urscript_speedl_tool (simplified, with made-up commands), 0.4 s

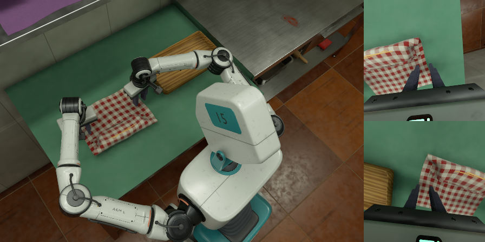R -94 1176 696, -7 99 8, -71 1 -70, 32. L -304 1175 534, -6 99 9, -86 -1 -50, 32. Base. Camera 1235, 7 89 45, 100 -7 0

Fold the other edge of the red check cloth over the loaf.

right: speedl(in_tool([-0.221, -0.038, 0.021, 0.06, -0.57, 0.25]), a=5)
right: rq_move(185)
left: speedl(in_tool([-0.222, 0.030, 0.022, -0.06, -0.57, -0.22]), a=5)
left: rq_move(185)
set_base([0.000, 0.000, 0.000])
